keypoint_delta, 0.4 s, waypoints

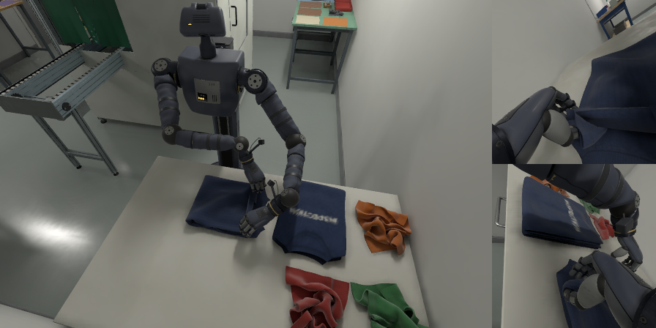R 49 907 659, 2 100 -3, 58 -3 -82, 29, tips 15 25 124, 21 69 125, 4 69 125, -12 68 121, -28 68 109. L 2 907 445, -32 94 -13, 87 34 36, 28, tips 15 -25 124, 21 -69 125, 4 -68 125, -13 -67 122, -28 -69 110. Base. Camera 1767, -1 75 66, 100 1 0

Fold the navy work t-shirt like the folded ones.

R502500501507501490503499498t500501500i500499500m500499500r500499500l501501500 L501499496504500504510506509t500500500i500501500m501501500r500500500l501499499 B500500500
